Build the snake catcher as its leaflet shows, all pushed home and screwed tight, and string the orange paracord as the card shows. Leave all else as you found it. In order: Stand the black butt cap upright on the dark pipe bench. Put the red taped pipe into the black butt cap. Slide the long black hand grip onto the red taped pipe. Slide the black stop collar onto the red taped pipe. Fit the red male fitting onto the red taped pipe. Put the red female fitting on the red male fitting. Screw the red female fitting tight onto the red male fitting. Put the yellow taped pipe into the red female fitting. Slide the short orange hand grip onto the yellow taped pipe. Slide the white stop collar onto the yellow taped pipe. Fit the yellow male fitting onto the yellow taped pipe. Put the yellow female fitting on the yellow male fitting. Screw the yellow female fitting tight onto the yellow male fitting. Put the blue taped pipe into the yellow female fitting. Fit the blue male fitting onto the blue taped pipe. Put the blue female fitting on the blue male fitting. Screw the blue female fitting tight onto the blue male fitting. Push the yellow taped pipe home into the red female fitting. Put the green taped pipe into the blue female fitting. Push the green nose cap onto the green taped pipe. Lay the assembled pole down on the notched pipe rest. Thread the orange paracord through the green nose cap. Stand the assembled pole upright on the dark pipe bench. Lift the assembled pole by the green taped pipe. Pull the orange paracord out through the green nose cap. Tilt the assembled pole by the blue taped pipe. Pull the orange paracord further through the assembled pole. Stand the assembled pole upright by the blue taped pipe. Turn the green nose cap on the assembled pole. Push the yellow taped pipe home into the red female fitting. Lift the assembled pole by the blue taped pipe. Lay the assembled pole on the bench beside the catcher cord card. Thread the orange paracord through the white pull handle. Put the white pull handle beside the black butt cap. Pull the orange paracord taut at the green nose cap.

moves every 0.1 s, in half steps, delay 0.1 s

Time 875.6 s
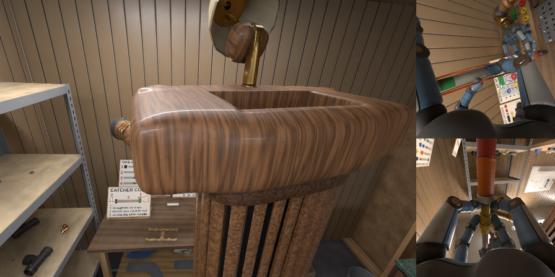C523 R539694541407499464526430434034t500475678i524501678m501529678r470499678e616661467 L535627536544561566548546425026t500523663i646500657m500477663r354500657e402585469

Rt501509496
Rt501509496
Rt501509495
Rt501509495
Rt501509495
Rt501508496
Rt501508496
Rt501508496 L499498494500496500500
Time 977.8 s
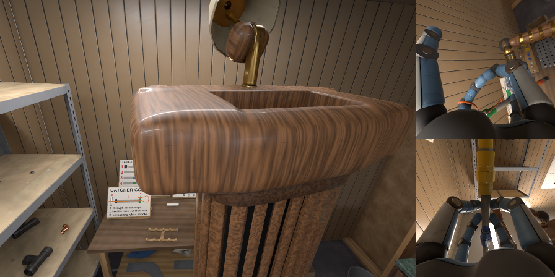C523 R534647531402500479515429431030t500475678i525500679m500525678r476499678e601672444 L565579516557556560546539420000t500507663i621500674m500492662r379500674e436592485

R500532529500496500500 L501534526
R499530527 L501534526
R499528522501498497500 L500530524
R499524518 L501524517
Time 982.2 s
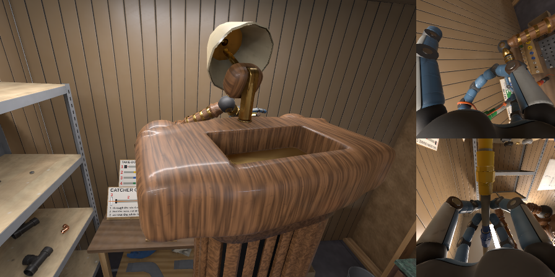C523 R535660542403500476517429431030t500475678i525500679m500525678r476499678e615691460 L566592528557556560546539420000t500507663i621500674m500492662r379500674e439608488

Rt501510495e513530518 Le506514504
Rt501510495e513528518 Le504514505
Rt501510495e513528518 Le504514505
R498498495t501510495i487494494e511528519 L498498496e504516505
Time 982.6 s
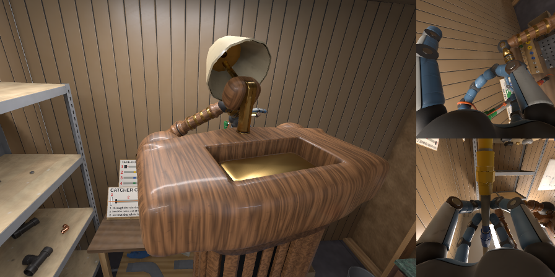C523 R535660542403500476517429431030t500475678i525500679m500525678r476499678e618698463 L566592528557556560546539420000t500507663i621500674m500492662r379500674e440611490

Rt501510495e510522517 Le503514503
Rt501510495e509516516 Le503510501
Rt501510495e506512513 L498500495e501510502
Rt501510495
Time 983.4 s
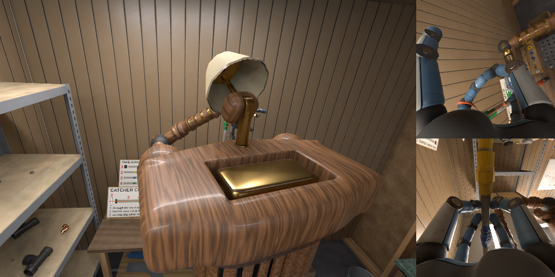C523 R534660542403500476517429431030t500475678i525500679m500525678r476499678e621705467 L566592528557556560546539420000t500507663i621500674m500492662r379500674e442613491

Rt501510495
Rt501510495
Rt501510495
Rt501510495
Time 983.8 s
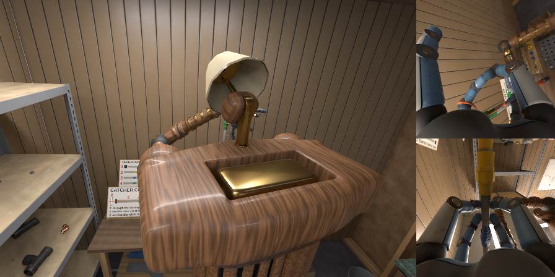C523 R535660542403500476517429431030t500475678i525500679m500525678r476499678e621705467 L566592528557556560546539420000t500507663i621500674m500492662r379500674e442613491

Rt501509495
Rt501509495
Rt501509495
R498498496t501509495
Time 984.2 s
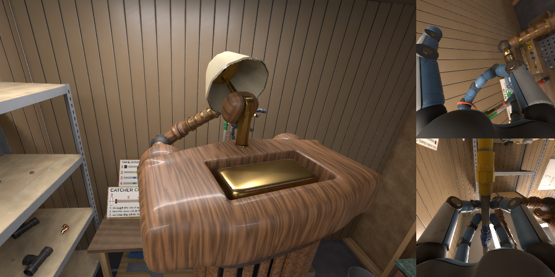C523 R535660542403500476517429431030t500475678i525500679m500525678r476499678e621705467 L566592528557556560546539420000t500507663i621500674m500492662r379500674e442613491

Rt501509495
Rt501509496
Rt501509496
Rt501509496
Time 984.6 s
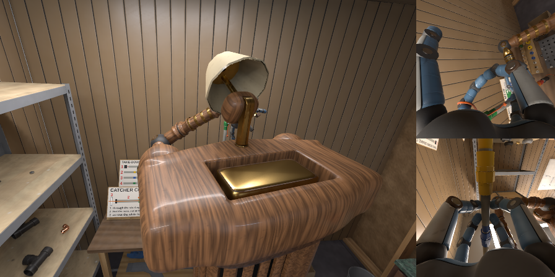C523 R535660542403500476517429431030t500475678i525500679m500525678r476499678e620705467 L566592528557556560546539420000t500507663i621500674m500492662r379500674e442613491

Rt501510495
Rt501510495
Rt501510495
Rt501509495i487493493
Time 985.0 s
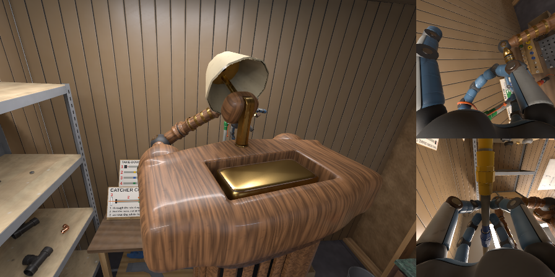C523 R535660542403500476517429431030t500475678i525500679m500525678r476499678e620705467 L566592528557556560546539420000t500507663i621500674m500492662r379500674e442613491

Rt501509495
Rt501509495
Rt501509496
Rt501509496i488493494
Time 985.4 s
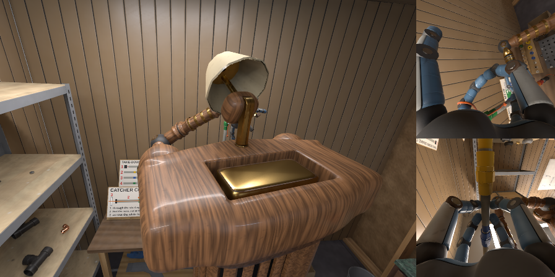C523 R535660542403500476517429431030t500475678i525500678m500525678r476499678e620705467 L566592528557556560546539420000t500507663i621500674m500492662r379500674e442613491

Rt501509496
Rt501510495
R498498496t501510495 L498500496
R498500496t501510495 L498502495
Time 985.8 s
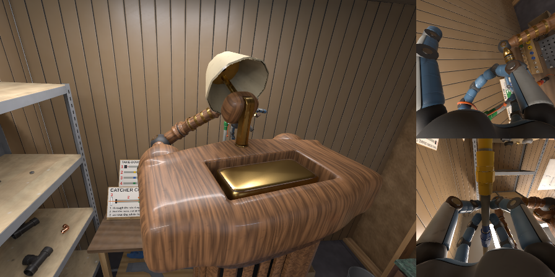C523 R535660542403500476517429431030t500475678i525500678m500525678r476499678e620705466 L566592528557556560546539420000t500507663i621500674m500492662r379500674e442613491

R498504495t501509496 L498504495
R496506495499500498500t501509496 L496508495499502498500
R496506495t501509496 L496508495
R497506497t501510495 L496508495
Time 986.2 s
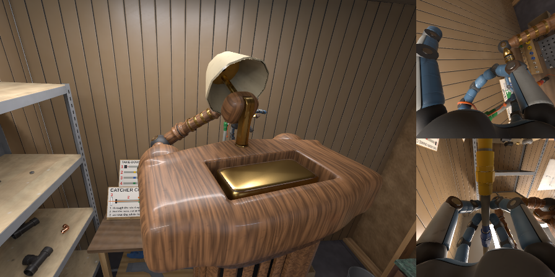C523 R534661542403500476517429431030t500475678i525500678m500525678r476499678e620705466 L566594528558556560545539420000t500507663i621500674m500492662r379500674e441615490

R496504495t501510495 L495506494
R493502494501500497500t501509495 L490504491
R486500493502500495500t501509495 L478500490
R478498490502500495500t501509495 L466498487
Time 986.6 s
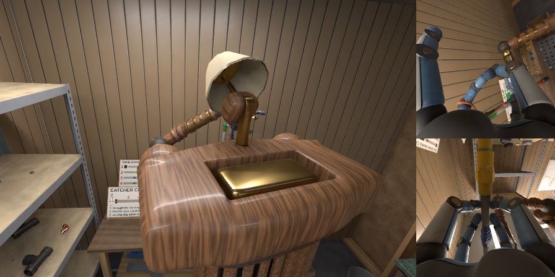C523 R534663542403501476516429431030t500475678i525500678m500525678r476499678e620706466 L565595527558556559545539420000t500507663i621500674m500492662r379500674e440617490

R470496487501500493500t501509496 L451496484499498498500
R463496486502500490500t501509496m493490495 L440494483e453514484
R454498485502500490500t501509496 L429496479498498496500e444514477
R449500483503500488500t501509496 L418498478498498496500e437528471
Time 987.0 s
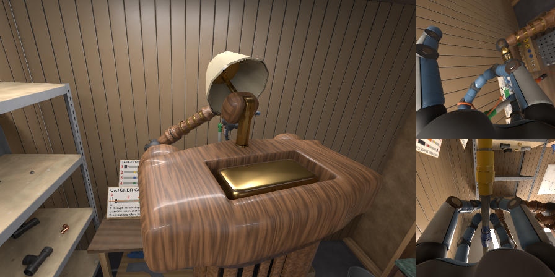C523 R528663541403507476512429431030t500475678i525500678m500525678r476499678e619705467 L555595525558555560546538420000t500507663i621500674m500492662r379500674e432619487

R442502482504500485500t501510495 L406500476500498496500e431538463
R436504480504500485500t501510495 L397504476499498494500e424546453
R431506478504500485500t501510495 L391508476499496494500e418554444
R428508477505502482500t501509495 L388512475501496493500e423560436
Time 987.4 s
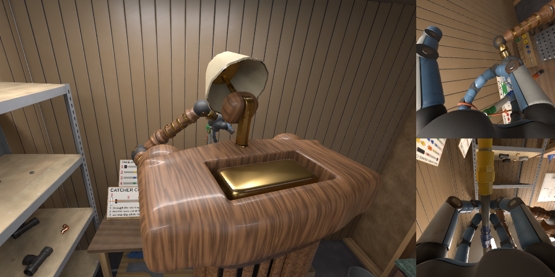C523 R515665538405517475506430429030t500475678i525500678m500525678r476499678e618704471 L535595521559553561549536421000t500507663i621500674m500492662r379500674e416627479

R428512477505502482500t501509495 L389514477501498493500e427570430
R431514478505500482500t501509496 L390518479501498493500e432572421
R432516480505500482500t501509496 L390522479501496493500
R434520479505502482500t501509496r509506496 L392524478501496493500
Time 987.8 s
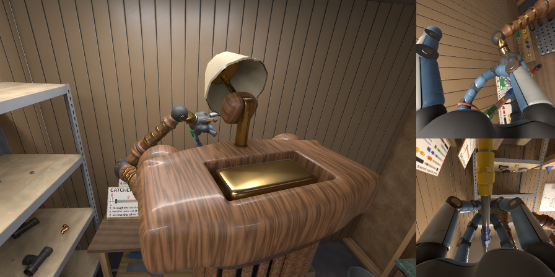C523 R499668533408531476497432426030t500475678i525500678m500525678r476500678e615701478 L510598517561548563553534423000t500507663i621500674m500492662r379500674e400642464

R434522479505502482500t501509496e486480541 L393528480500496496500
R435524481505500482500t501509496e485474546 L395534481500496496500
R437526482505500482500t501509496 L397538480500496496500
R437528482505502482500t501509495 L396542478500494496500
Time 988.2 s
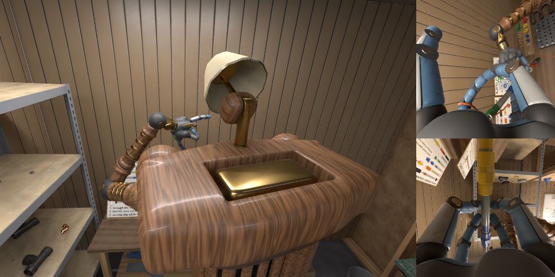C523 R484673530413544477488436424030t500475678i525500678m500525678r475500678e612697486 L486605513561544566558532425000t500507663i621500674m500492662r379500674e390660444

R439528481505502482500t501509495 L398544478500494496500
R441530480505502482500t501509495 L403546478499494498500e503566413
R444530483503502483500t501509496 L411546478497494499500e505552423
R451528484504500485500t501509496 L422544478497494499500
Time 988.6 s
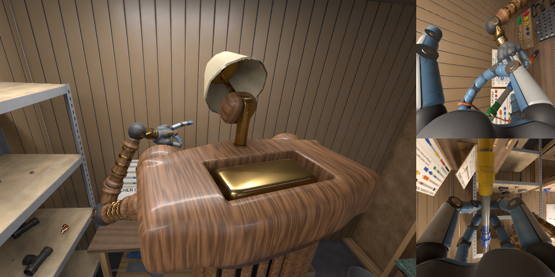C523 R470681526420556480479441422030t500475678i525500678m500525678r475499678e605692494 L463615509560541569562531428000t500507663i621500674m500492662r379500674e390677423

R459526487503500488500t501509496 L435538481497492499500
R466522489504502489500t501509495 L446532482496492502500
R476518491503502492500t501509495 L457528486
R483514492502500495500t501509495 L466522489498496501500
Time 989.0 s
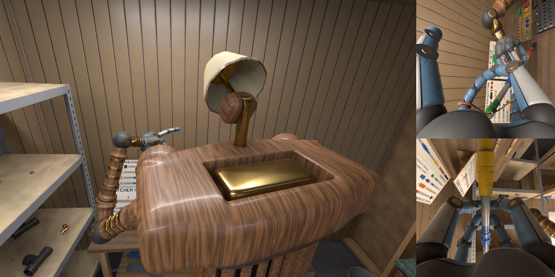C523 R460688524426565481473446421030t500475678i525500678m500525678r475499678e598689500 L447624505557542571566529430000t500507663i621500674m500492662r379500674e393687410

R489510494502500495500t501509496 L479516492498496501500
R494506496t501509496 L489508494
R499502498t501509496 L497504497
Rt501509495 L501500497
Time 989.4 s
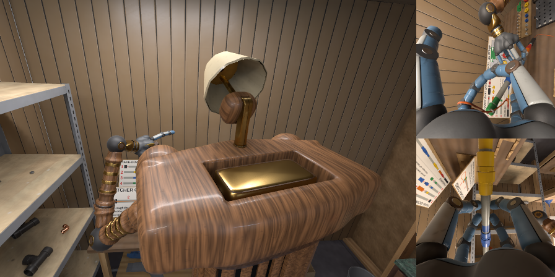C523 R456691523429567482471448420030t500475678i525500678m500525678r475500678e595687502 L440628503555542572567528431000t500507663i621500674m500492662r379500674e396690406

Rt501509495
Rt501509495
Rt501509496
Rt501509496r510506495
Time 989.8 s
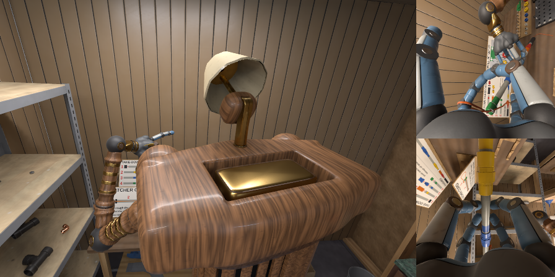C523 R456691523428567482471448420030t500475678i525500678m500525678r475500678e595687502 L440628503555543572567528431000t500507663i621500674m500492662r379500674e395690406

Rt501509496
R504498500t501509495 L509498500
R507498501t501509495
Rt501509495 L508498499
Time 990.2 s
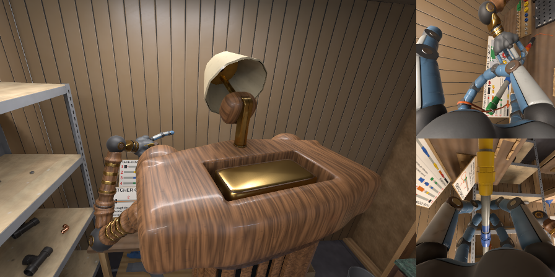C523 R456691523428567482471448420030t500475678i525500678m500525678r476499678e595687502 L440628503555543572567528431000t500507663i621500674m500492662r379500674e396690406

Rt501509496 L506498499
Rt501509496
Rt501509496
Rt501509496
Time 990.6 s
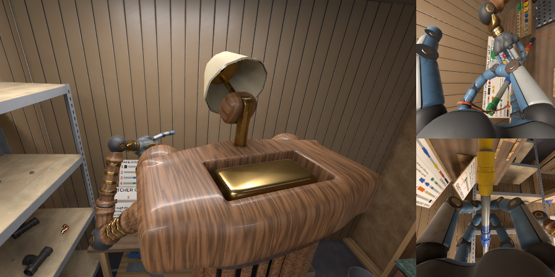C523 R456691523428567482471448420030t500475678i525500678m500525678r476499678e595687502 L441628504555543572567528431000t500507663i621500674m500492662r379500674e396690406

Rt501509496
Rt501509495
Rt501509495
Rt501509495
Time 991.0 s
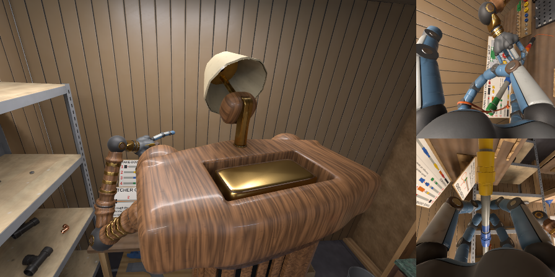C523 R456691523428567482471448420030t500475678i525500678m500525678r476499678e595687502 L441628504555543572567528431000t500507663i621500674m500492662r379500674e396690406

R502500499t501509496 L500498496500498500500
R499502498501500497500t501509496 L493498494
R496506495t501509496 L485504491498496501500
R489510494500500496500t501509495 L479514492
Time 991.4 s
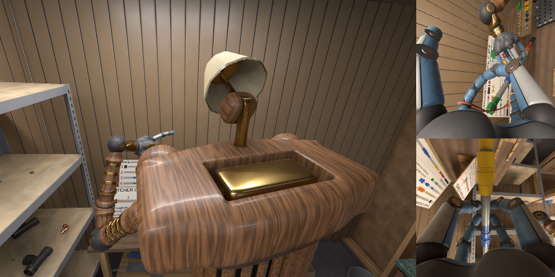C523 R456691523429568482471448420030t500475678i525500678m500525678r476499678e595687502 L440628503555543572568528432000t500507663i621500674m500492662r379500674e396691406

R483514492501500493500t501509495e483486516 L472522491500496500500
R479518492503500492500t501509495e480484518 L464528488500494500500
R474524492503502492500t501509496e472486515 L456536485498492501500
R469528490504500489500t501509496 L449544483498492501500
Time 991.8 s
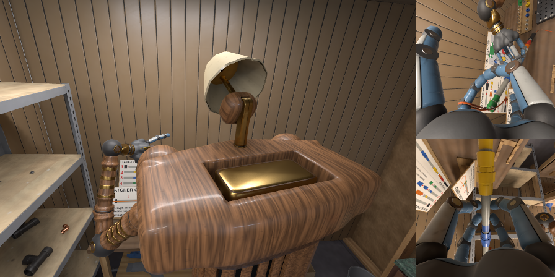C523 R452695522432572482468450419030t500475678i525500678m500525678r476499678e591685504 L433633502552543574570528434000t500507663i621500674m500492662r379500674e399695401

R465534489505500487500t501509496 L443550484498490501500e532530464
R464538488504500485500t501509496 L438556484496488502500
R464540488502502486500t501509496 L437560482496488502500
R465540489505502487500t501509495 L440562483496488502500
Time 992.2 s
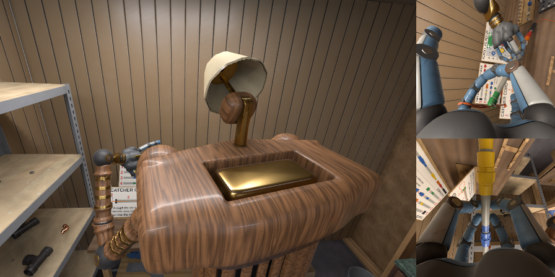C523 R444704520440578484464456418030t500475678i525500678m500525678r476499678e583682508 L419645499546544577575527439000t500507663i621500674m500492662r379500674e407702393

R466542489505500487500t501509495 L443564484496486502500
R468542488505500487500t501509495 L443564486497484503500
R471544489505500487500t501509496 L443566486495484504500
R471546489505500487500t501509496 L446568487495486502500
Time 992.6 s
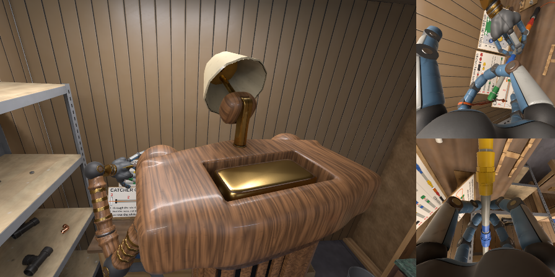C523 R436714518449585486459462417030t500475678i525500678m500525678r476499678e572679510 L405659496538545581580527447000t500507663i621500674m500492662r379500674e418709388

R472546491505502487500t501509496r510507495 L448572486495486502500
R472546491505502487500t501509496 L448574486495486502500e540518487
R474546492505500487500t501509495 L450574487495486504500e538516487
R476548491502500486500t501509495 L450574487495486504500
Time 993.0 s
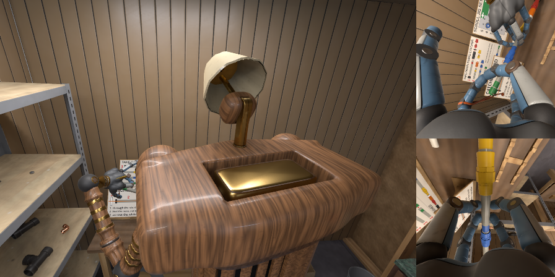C523 R429726516458590489455469416030t500475678i525500678m500525678r476500678e561676510 L392676493530548583585526454000t500507663i621500674m500492662r379500674e428714385

R478550490502500486500t501509495 L453576488496488502500
R479550492505500487500t501509496 L455578487495488504500
R482548493506502489500t501509496e448484491 L459576486495490504500
R484544494506502489500t501509496 L461572487497492503500
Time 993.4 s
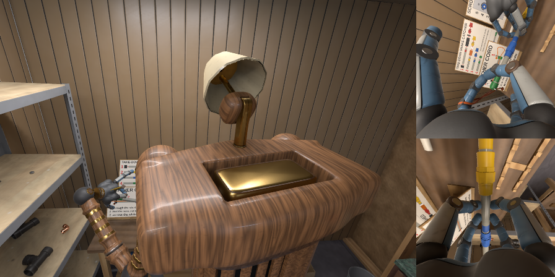C523 R423738515469595491453476415030t500475678i525500678m500525678r476500678e549674508 L380694491521551583588527461000t500507663i621500674m500492662r379500674e437717384

R487540495504500489500t501509496 L466566489497494503500
R490536493502500490500t501509496 L474558490497496503500
R493526494503500492500t501509496 L480544489
R496520495504500494500t501509495 L485536491499498503500
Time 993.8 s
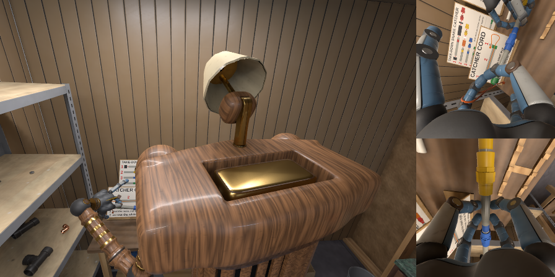C523 R420748514477597493450482415030t500475678i525500678m500525678r476500678e540671505 L372709489517552584589528464000t500507663i621500674m500492662r379500674e442718384

R497514499503500497500t501509495 L490524493
R499506498t501509495 L496514495
R502500499t501509496
Rt501509496 L502500499
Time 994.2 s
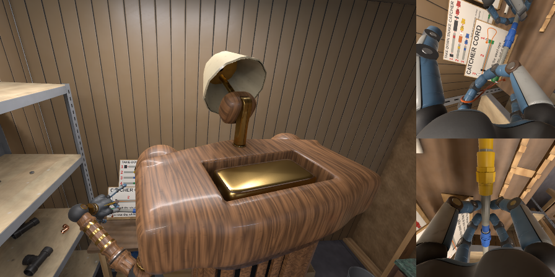C523 R418752514481598494450485415030t500475678i525500678m500525678r476500678e535671503 L368716487516553584589529465000t500507663i621500674m500492662r379500674e443718384

Rt501509496
Rt501509496 L504498498
Rt501509495
Rt501509495
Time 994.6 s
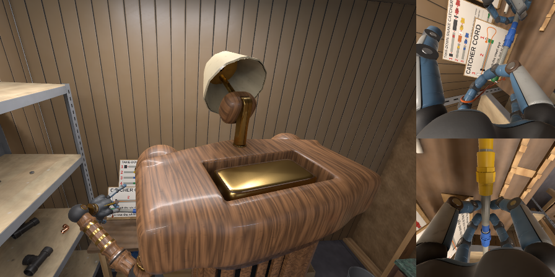C523 R418752514480598495450485415030t500475678i525500678m500525678r476500678e536671503 L368716487516553583589529465000t500507663i621500674m500492662r379500674e443718384

Rt501509495
R504500498t501509496
R504502498499500498500t501509496 L501500497
R502504499501500497500t501509496 L500504496
